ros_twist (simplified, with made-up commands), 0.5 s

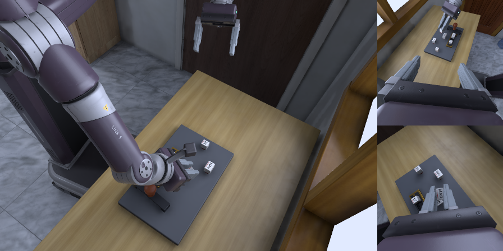R 545 -175 880, 39 53 -75, 81 -59 0, 19. L 480 141 1027, 19 -77 -61, -98 -12 -16, 94. Base. Camera 623 -485 1546, -17 55 -82, 92 38 6

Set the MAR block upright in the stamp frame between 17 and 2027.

right_twist: {linear: {x: -0.118, y: 0.039, z: -0.009}, angular: {x: -0.01, y: -0.01, z: 0.67}}
right_gripper: {position: 0.000}
left_twist: {linear: {x: 0.000, y: 0.000, z: 0.000}, angular: {x: 0.00, y: 0.00, z: 0.00}}
left_gripper: {position: 0.094}
cmd_vel: {linear: {x: 0.000, y: 0.000}, angular: {z: 0.000}}
